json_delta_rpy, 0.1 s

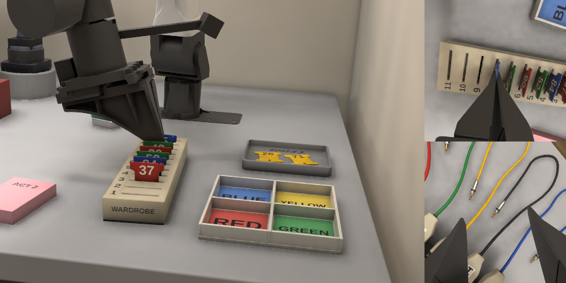R 319 -318 854, 53 23 -81, 76 -56 34, 75. L 337 327 789, 0 26 -97, 100 8 3, 1. Camera 949 472 984, -95 -13 -30, -15 99 4

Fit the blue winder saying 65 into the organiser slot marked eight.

{"left": {"position": {"x": 0.3, "y": -0.4, "z": -0.5}, "rotation": {"roll": 0.8, "pitch": 0.2, "yaw": 0.0}, "grip": 0.00}}
